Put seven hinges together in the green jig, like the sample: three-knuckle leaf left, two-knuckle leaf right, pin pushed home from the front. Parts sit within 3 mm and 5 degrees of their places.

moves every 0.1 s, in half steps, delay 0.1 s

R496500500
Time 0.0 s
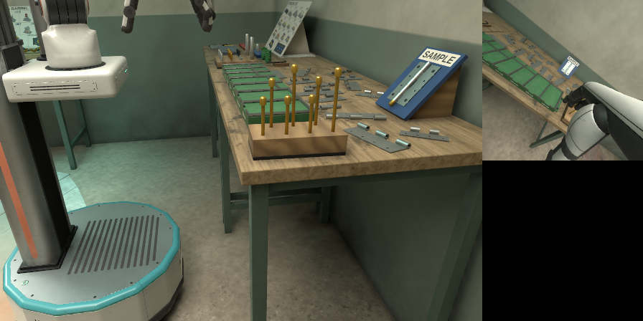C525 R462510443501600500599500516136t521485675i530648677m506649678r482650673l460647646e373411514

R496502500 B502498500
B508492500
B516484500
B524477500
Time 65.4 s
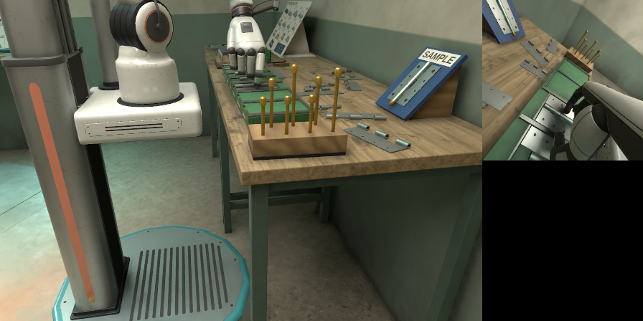C525 R510559519501599513512513402032t523531656i523604659m509564589r485561579l469560572e447425478

R500468498m500498512r501497509l500497508
R498476498t500501499m500499510r500499506l500498504
R498482498t500501499m500500507r499499503l502497505
Rm500500504r499500503l502498504
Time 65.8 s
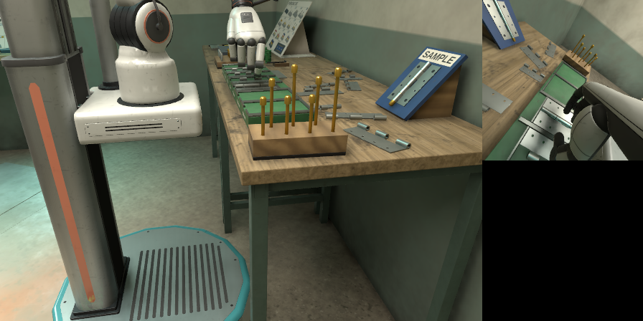C525 R510552519501599514511513402029t523531656i523602658m509562601r486558588l468557579e444425474

Rm500500503
Rr500500503
R498500496r500500503l500500502
R502498494t501502499i501498499r500500503
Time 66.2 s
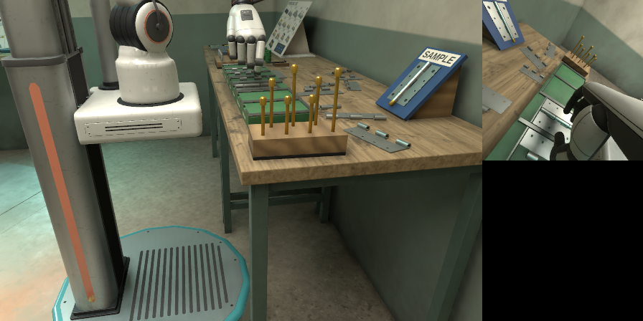C525 R510552519501599514511513402029t523531656i523602658m509562605r486558591l470555583e444425474

R515492485498500498500t500503500i500497499r500500501l500501501
R533488476496498498500t500501499i500499499r500500501
R554494461494496500500t500502500i500498499m500500499r500500499
R571504448492496498500t500500499i500500499m500500501r500500501
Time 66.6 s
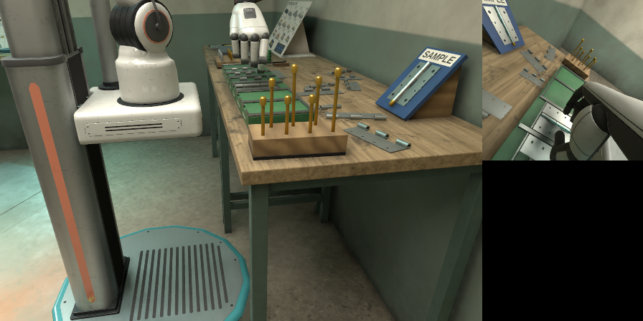C525 R516550515502599512513511401026t523533655i523600657m509562605r486557593l470556584e446425475

R581514441490496499500
R587518437490496497500i500501500m500500501
R587522437490496497500
R585524439488496497500
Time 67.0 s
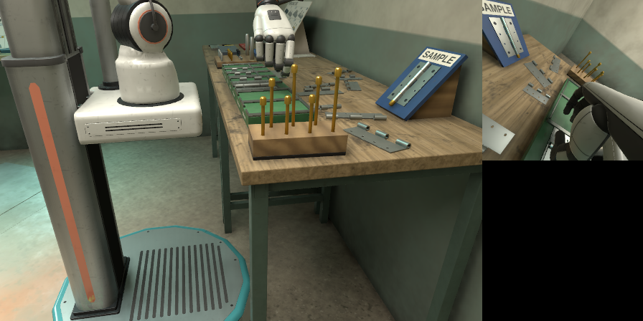C525 R531552504501600506515506401026t523534654i523600656m509562606r486557594l470556584e452426478

R579528443488496497500
R567532450490498495500
R546534465494498494500
R527532478
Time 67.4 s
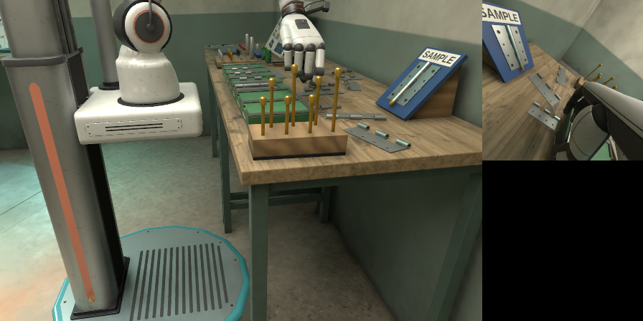C525 R549558492501600499518499402026t523534654i524600656m509562606r486557594l470556584e465429482

R509520489
hold
R498502498498500498500
hold
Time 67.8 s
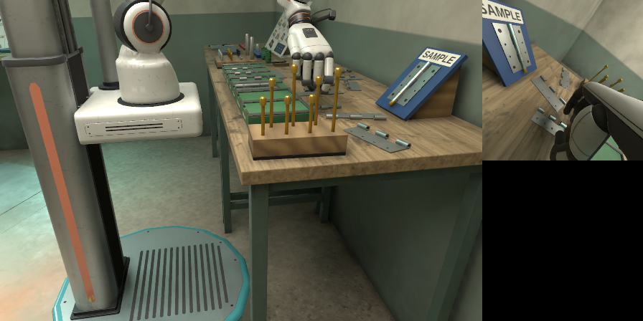C525 R553562489502600498519497402026t523534654i524600656m509562606r486557594l470556584e469431484

hold
R498500498
hold
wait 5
R510510495
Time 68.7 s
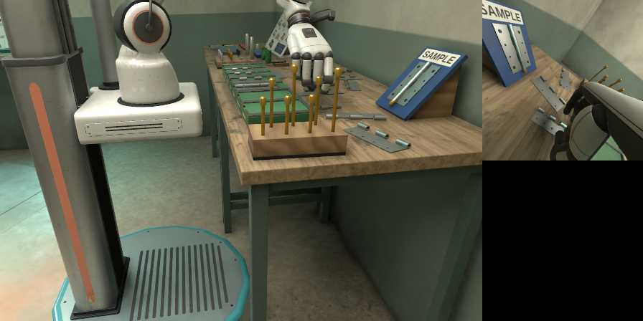C525 R552562489503600497519496402026t523534654i524600656m509562606r486557594l470556584e469431484

R522520495
R526528495
R520532495
R510532495
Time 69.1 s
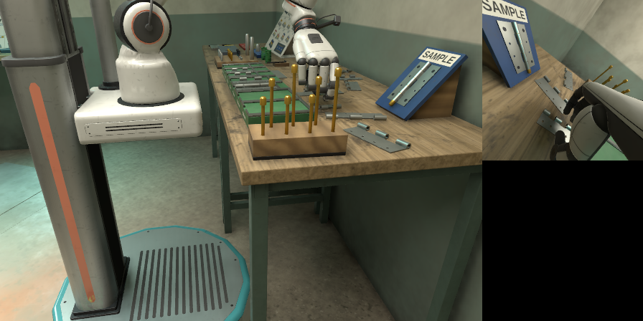C525 R557567488502600497518496402026t523534654i524600656m509562606r486557594l470556584e474433485

R502530496
R498522496
R498516498
R498510498502500500500
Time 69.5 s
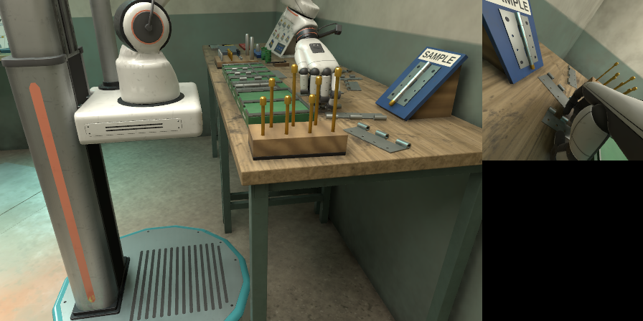C525 R558573488503600497518496402026t523534654i524600656m509562606r486557594l470556584e478436487

R498504498
hold
Rt501499501
hold
R498504498
R498506498
hold
Rt501498501
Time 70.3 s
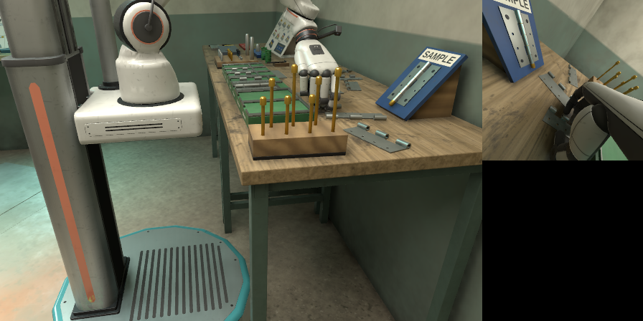C525 R558573488503600498519497402026t523534654i524600656m509562606r486557594l470556584e478436487

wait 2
R498504498t500498502
R500500498t501503501i500498500
Rt501506501i501496501
Ri501495500
Ri500495500
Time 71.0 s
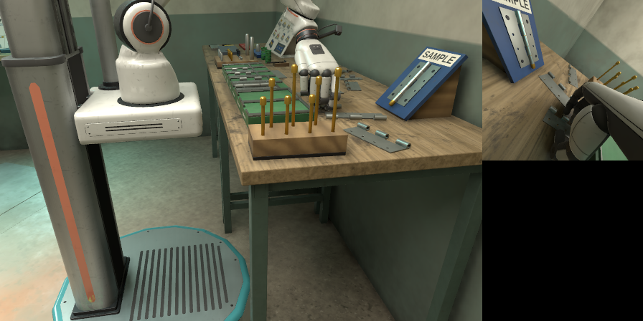C525 R558573488502600498518497402021t524537655i524597657m509562606r486557594l470556584e478436487

Rt500500499i500498499
R498502496t500506497i501492497m500500496r500500497l501500498
Rt501512495i502487494m500499495r500500496l501501496
Rt501515495i502486494r500500496
Rt501516495i502486495m500500495r500500496l501501496
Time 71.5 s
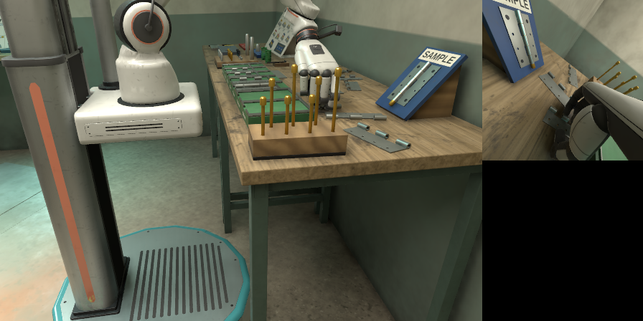C525 R558573488502600498518497402019t524537655i524594655m509561602r486557591l470556581e478436487

R498498498t501517494m500500495r500500496l501501497
R498494498r500501496l500501497
R498488498t502517493m500500496r500501496l500501497
R498480498m500500496r500501496l500501497
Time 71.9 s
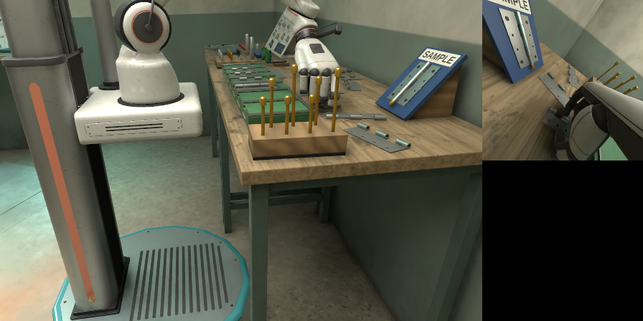C525 R558572488502600498518497402018t523537656i524593655m509561596r486558586l470558577e478436487

R496466500
R492450506m500501496r500501496l500501497
R479440521502502500500
R466438540504502500500
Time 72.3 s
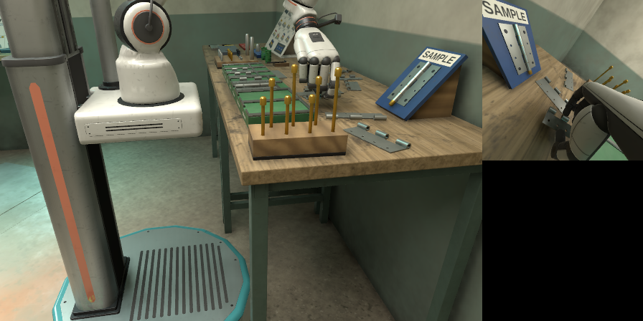C525 R556561491503600498518498402019t523537656i524593655m509562591r486559581l469559573e471432485

R453450557504502502500m500502498r499502498l500500499
R444462569504500502500
R436476578506500502500
R434484578506502502500
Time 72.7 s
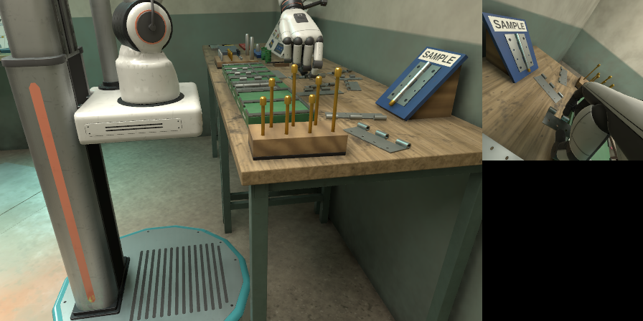C525 R545552506503600501517501402020t523537656i524593655m509564589r486560579l469559572e462429484

R434490580506502504500
R436496580
R434498580506500504500t503518492i502488496r500501500
R434500580
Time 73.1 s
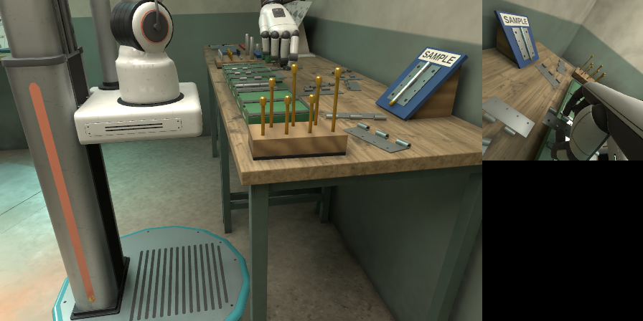C525 R533551521502600503516503401020t523537656i524593655m509564589r486560579l469559572e459429487

R432502580506502502500
R433502582506502502500
R432502580506502504500
R434502580506500504500
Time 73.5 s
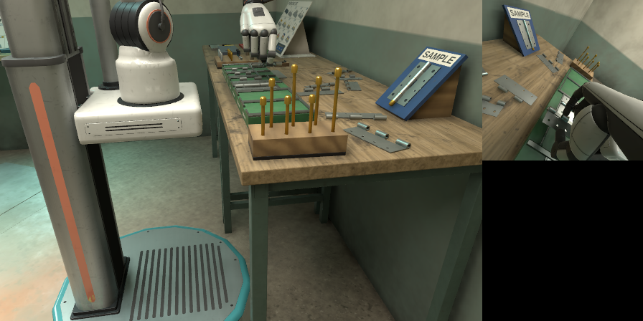C525 R519551540502600506515505401020t523538655i524594656m509564589r486561579l469559572e456430492

R434502580508500504500
R436504576508502504500
R444514567508502504500
R455524553
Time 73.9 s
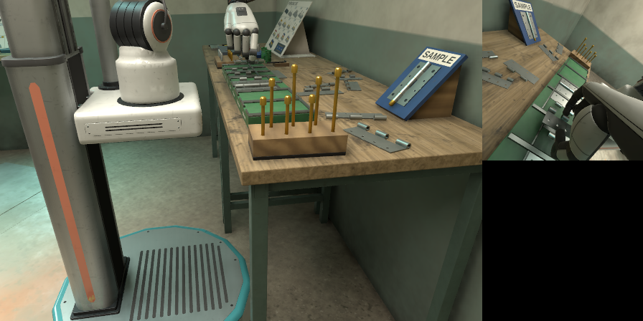C525 R505551557501600510514509401020t523538655i524594656m509564589r486561579l469559572e454431499

R474530530506500502500
R489532511
R496520500
R498508498
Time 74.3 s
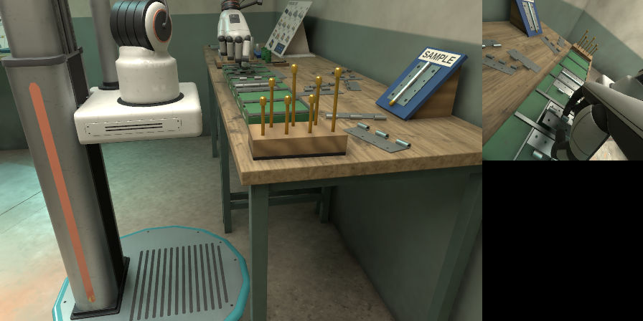C525 R501557563501599512514512402020t523538655i524594656m509564589r486561579l469559572e455434505

R498500496
hold
hold
hold
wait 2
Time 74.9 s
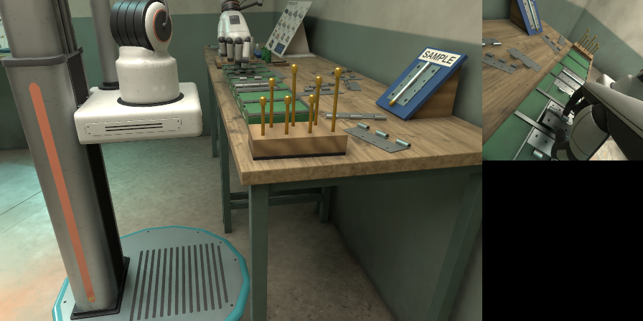C525 R501557563500599513514512402020t523538655i524594656m509564589r486561579l469559572e455434504

Rt504518492i502488497
hold
R500502498500502498500
R502504500502504496500
R500510500502504496500
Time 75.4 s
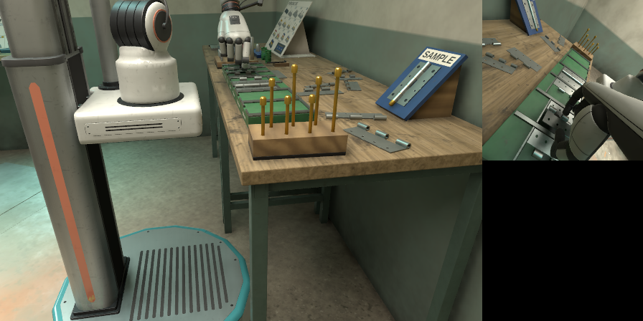C525 R501557563501599513513512402020t525538655i525595657m509564589r486561579l469559572e455434505

R500514498502504496500
R500516498
R498514498
R498512498
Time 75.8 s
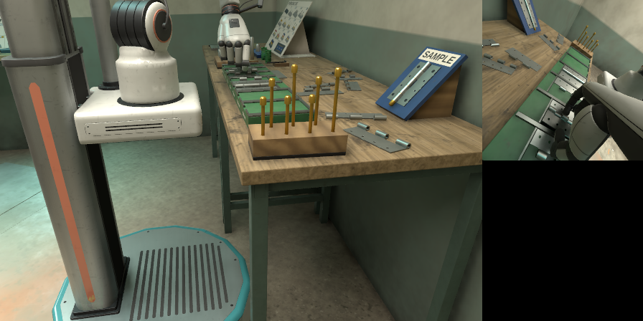C525 R502561564504599513511513401020t525538655i525595657m509564589r486561579l469559572e455435506

R498510496t502514494i501489496
Rt501505498i501496499
Rt500499500i500501501
Ri500502501
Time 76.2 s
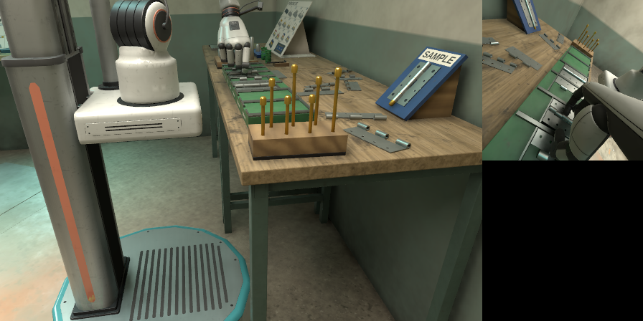C525 R502562564504599513511513401020t525537655i525594656m509564589r486561579l469559572e455435507

Rt500499500i500503501
Rt499498500i499504501
Rt499496500i499506501
Ri499507502
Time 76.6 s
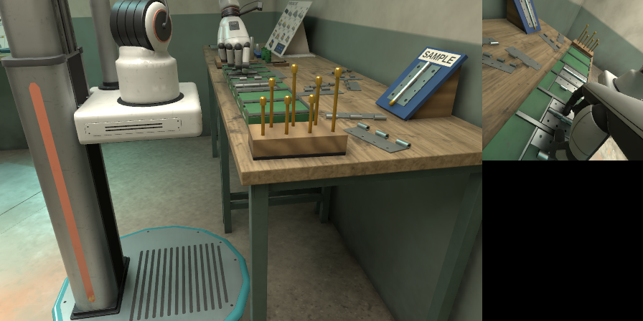C525 R501562564504599513511513401022t525536655i525594656m509564589r486561579l469559572e455435507

Rt500498500i499507502
R498504496i499507502
Ri499507502
hold
Ri499506503
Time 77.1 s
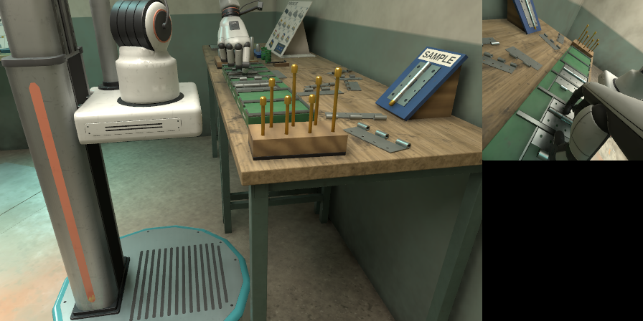C525 R502562564504599513511513401027t524533655i524599656m509564589r486561579l469559572e455435507

R498502496i499506503
R498496496r501500500l499500500
R498486496i499505503
R498476496
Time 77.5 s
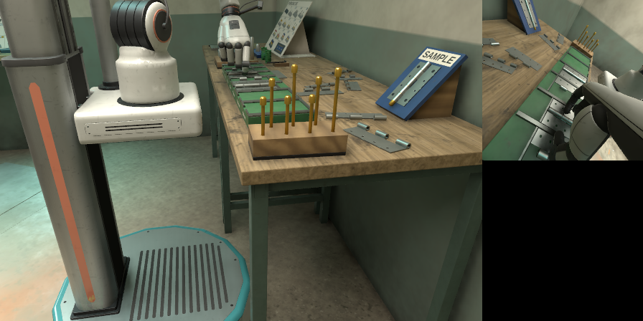C525 R502561564504599513511513401029t524533655i523603658m509564589r486561579l468559572e455435506

R498468496i500498499m500499504r499499502l502499503
R498468496i500495498m500498509r499498506l501499504
R498474498m500497511r499498505l502497507
R498482498i500497499m500499510r500498509l500499504
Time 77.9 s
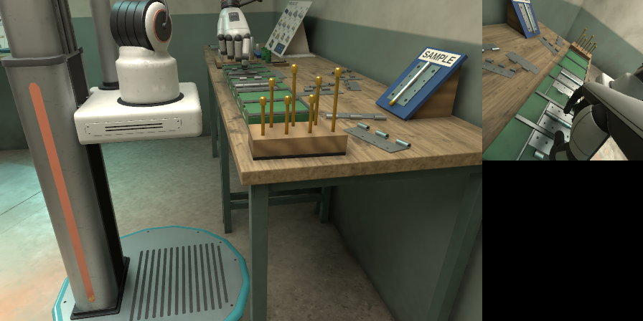C525 R501554564504599514511513401028t524533655i523601657m509562595r486559584l469558576e454433503

R498492498t499501499m500500507l502497505
Rr500499507l501498504
R498500498m500501503r500500503l501499504
Rr500500502
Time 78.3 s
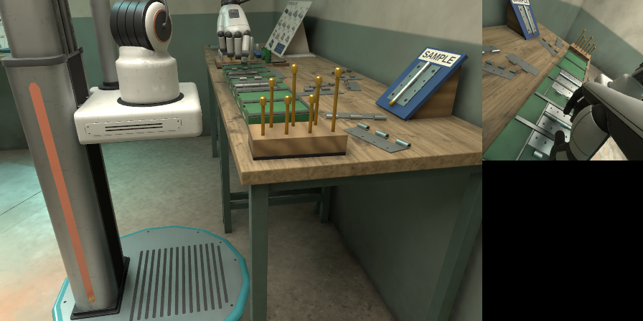C525 R501552564504599514511513401026t523534654i523600657m509562604r486557593l470555583e454433502

R500500496500498500500t500498500i500501499l500501502
R516494495498488500500t497493509i498507509
R534486494494474500500t497490517i498512520
R556486493490456503500t499486519i499514519
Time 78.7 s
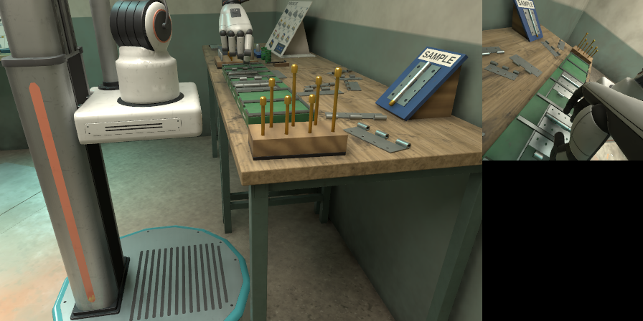C525 R504551563503599512517512402033t522529660i522605663m509562606r486558593l470556584e454433502

R574494490488440501500t502486512i500509509
R590500489486428501500t501491506i500507503
R597502486484422501500t501495502i500505501
R597504486482420499500t501498500
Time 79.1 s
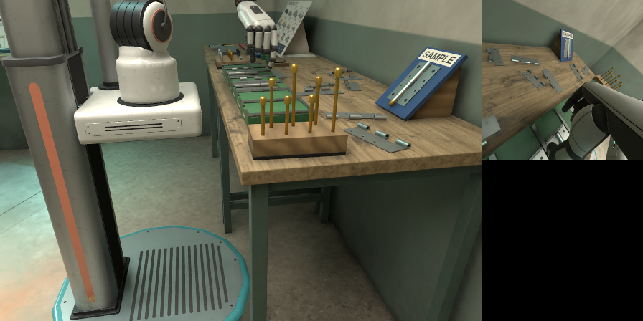C525 R524550561496600501566503425056t522514677i521620678m509562606r486558593l470556584e457432501

R597506488484420499500t499499500
R597508488484420499500t499499500
R597510486484420499500
R595512487486420499500
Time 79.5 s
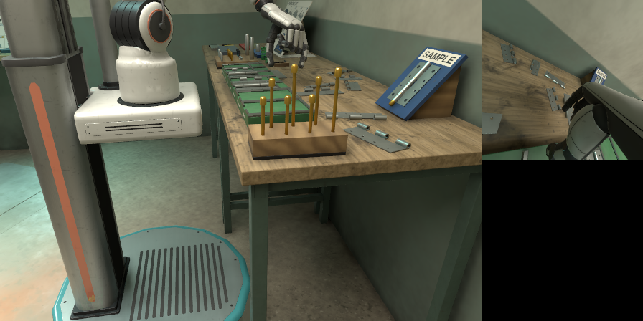C525 R543551558497599487595499468058t522512677i521621678m509562606r486558593l470556584e459432498

R591514487488420499500
R583516487488428497500
R571518488492438496500
R550522491496456498500
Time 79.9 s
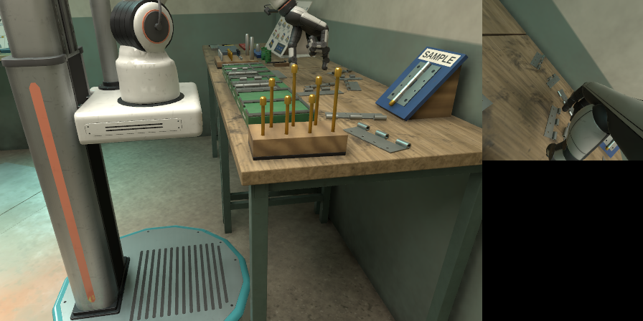C525 R562555555506597475597500524058t522512677i521621678m509562606r486558593l470556584e465433495

R532522492498472498500
R514516495500486498500
hold
hold
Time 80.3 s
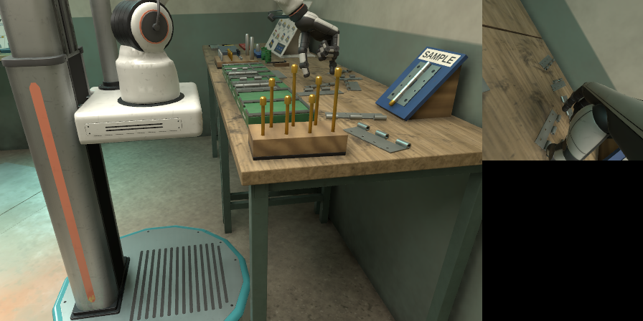C525 R569558554510596474591501542058t522512677i521621678m509562606r486558593l470556584e469434494

hold
hold
hold
hold
hold
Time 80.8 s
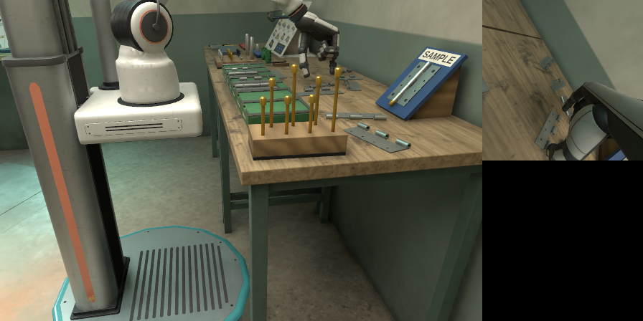C525 R569558554511596475591500541058t522512677i521621678m509562606r486558593l470556584e469434494

hold
R500516500500504498500
R504530500500506498500
R504540500
R500536498
